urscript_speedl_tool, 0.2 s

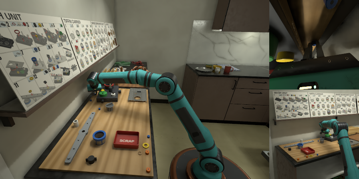R -347 548 1101, -19 83 53, -94 0 -34, 14. Camera 579, 1 42 91, 100 -2 0

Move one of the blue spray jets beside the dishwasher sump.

speedl(in_tool([-0.040, -0.002, -0.062, -0.02, -0.11, -0.01]), a=5)
rq_move(239)
